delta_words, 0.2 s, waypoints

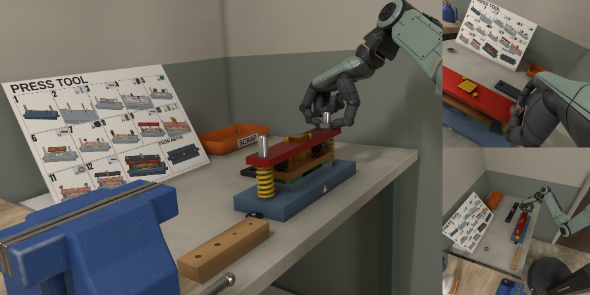R 218 200 901, -18 97 -16, -76 -3 65, 13, tips 23 33 129, 23 77 131, 8 53 76, -14 51 67. Base. Camera 306, -2 24 97, 100 8 0

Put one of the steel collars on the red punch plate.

R right 0 open 1t500499500i500501500m500500500r500500500 B500500500
